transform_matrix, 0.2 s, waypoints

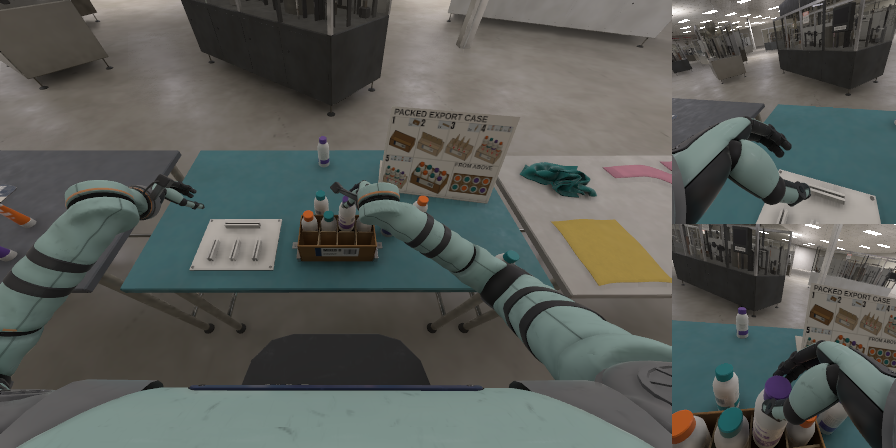R 485 -32 197, 28 49 -83, 87 -50 0, 25, tips 13 20 104, 20 56 105, 5 58 105. L 447 350 242, 39 -43 -82, -74 -67 0, 44, tips 13 -11 105, 20 -67 105, 5 -68 105. Base. Head 0 53. Camera 71 2 650, 59 0 -81, 0 -100 0
right matrix: 0.412 0.867 0.281 0.485 0.718 -0.498 0.485 -0.032 0.561 0.002 -0.828 0.197; gripper: 0.025; thumb: 0.013 0.020 0.104; index: 0.020 0.056 0.105; middle: 0.005 0.058 0.105
left matrix: 0.546 -0.744 0.386 0.447 -0.606 -0.669 -0.431 0.350 0.579 0.001 -0.815 0.242; gripper: 0.044; thumb: 0.013 -0.011 0.105; index: 0.020 -0.067 0.105; middle: 0.005 -0.068 0.105
base: 0.000 0.000 0.000
head: 0.001 0.926

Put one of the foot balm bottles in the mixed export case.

right matrix: 0.411 0.867 0.282 0.485 0.714 -0.498 0.491 -0.032 0.566 -0.001 -0.824 0.174; gripper: 0.010; thumb: 0.014 0.034 0.101; index: 0.019 0.050 0.104; middle: 0.005 0.052 0.103
left matrix: 0.545 -0.748 0.380 0.448 -0.612 -0.664 -0.429 0.350 0.573 0.002 -0.819 0.242
